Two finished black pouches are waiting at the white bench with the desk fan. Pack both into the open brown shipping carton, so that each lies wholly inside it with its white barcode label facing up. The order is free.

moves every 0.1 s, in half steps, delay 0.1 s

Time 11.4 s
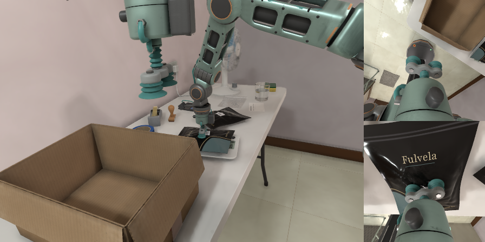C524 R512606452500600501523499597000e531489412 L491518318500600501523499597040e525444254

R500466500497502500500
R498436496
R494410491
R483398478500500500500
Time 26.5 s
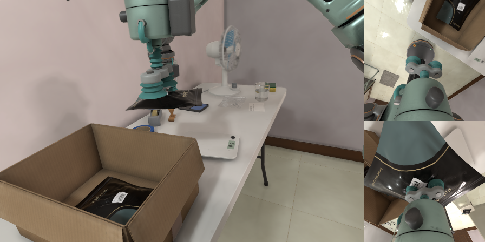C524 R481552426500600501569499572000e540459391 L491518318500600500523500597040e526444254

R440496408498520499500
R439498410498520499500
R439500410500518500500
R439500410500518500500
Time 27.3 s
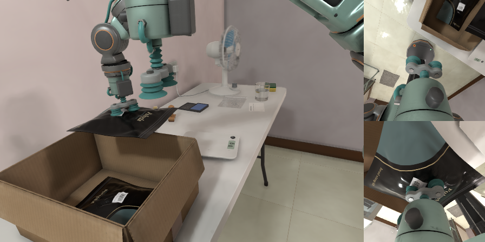C524 R455553386501600501586499551000e529467376 L491518318500600501523499597040e526444254

R451556427499508502500
R463574442
R473590459
R485602477
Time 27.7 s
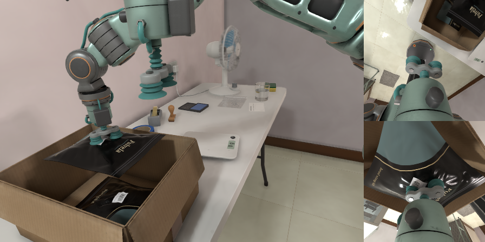C524 R445569370500600500589500546000e519483368 L491518318500600501523499597040e526444254

R495606489500500500500
R500602497
R502590501
R502566501
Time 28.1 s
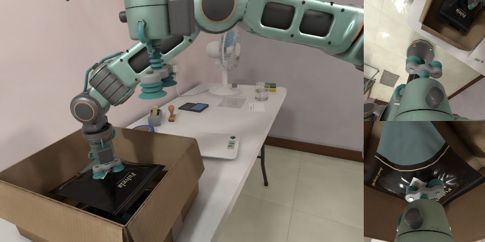C524 R444588369500600500589499546000e515495368 L491518318500600501523499597040e526444254

R502542501
R502526501
R500518500500500500530
R500510500
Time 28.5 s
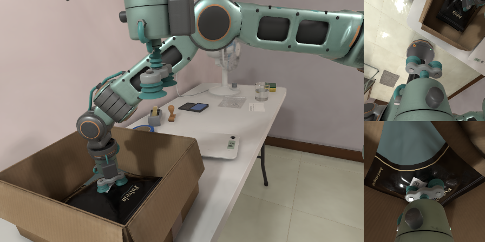C524 R444597369500600501589500546000e513502368 L491518318500600501523499597040e525444254

hold
hold
hold
hold
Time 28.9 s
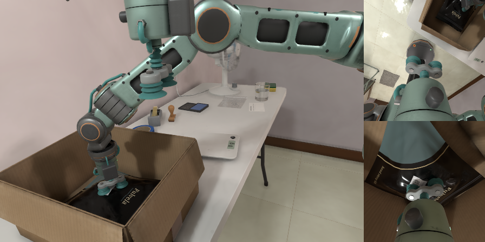C524 R444598369500600500589500546040e513503368 L491518318500600501523499597040e525444254

hold
hold
R500490500
R500474500
R500448500
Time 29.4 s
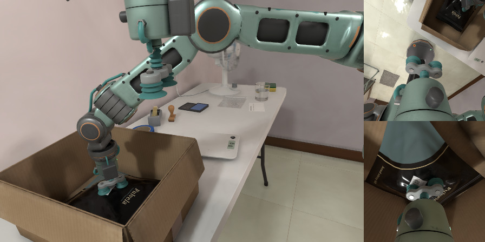C524 R444597369500600500589500546040e513503368 L491518318500600501523499597040e525444254

R500424500
R500402500
R500392500
R504388501
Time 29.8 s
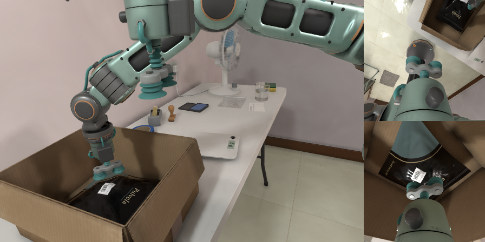C524 R444579369500600501589500546040e517488368 L491518318500600501523499597040e525444254

R514392500
R537402499
R561414497e553406494
R578434497e560408491
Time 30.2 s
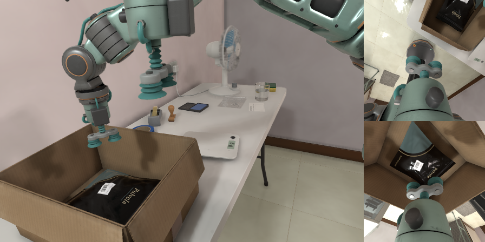C524 R450557369500600500589500546040e526470368 L490518318500600501523499597040e525444254

R584456498e561422494
R567474498498500499500e547446496
R543486498e530468499
R517496500
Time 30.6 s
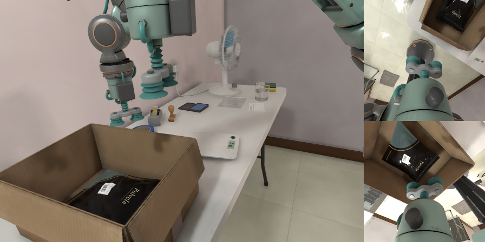C524 R464549369499600500589500546040e535458367 L491518318500600501523499597040e525444254

R504500501
hold
R500500500
hold
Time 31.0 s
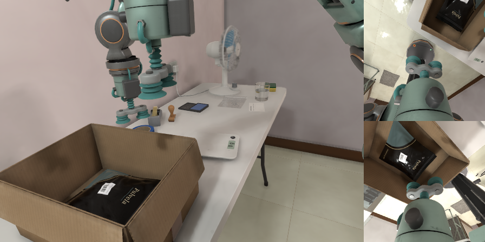C524 R467548369500600500589500546040e537457367 L490518318500600501523499597040e525444254

hold
hold
hold
hold
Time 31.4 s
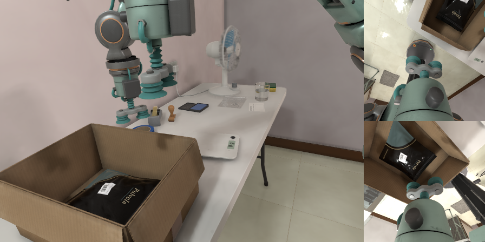C524 R467548369500600500589500546040e537457367 L491518318500600501523499597040e525444254

hold
hold
hold
hold
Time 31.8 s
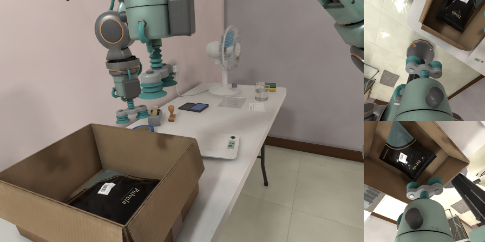C524 R467548369500600500589500546040e537457367 L491518318500600501523499597040e525444254

done
